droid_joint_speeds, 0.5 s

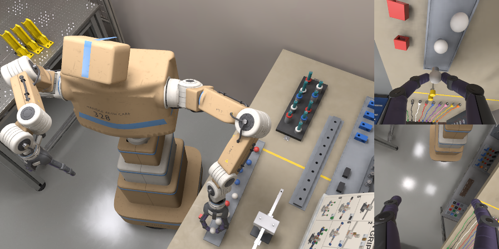R joints 157 -10 -146 67 -65 84 60, 388 -131 1257, 0 0 -100, 0 100 0, 126, tips 0 -74 146, 0 74 147. L joints -50 125 22 113 -32 -9 41, 434 407 915, 41 -5 -91, 11 99 -1, 17, tips 0 15 145, 0 -19 146. Torso joints 517. Base. Camera 778 477 2365, -48 -14 -87, -14 99 -8

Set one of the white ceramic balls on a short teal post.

[-0.01, 0.00, -0.01, -0.01, 0.01, 0.01, 0.00, 0.00, 0.000, 0.000, 0.000, 0.000, 0.000, 0.000, 1.11, -0.67, -0.58, 0.45, -0.79, -0.07, 0.19, 0.98, 0.000, 0.000, 0.000, 0.000, 0.000, 0.000, 0.000, 0.000, 0.000, 0.000]
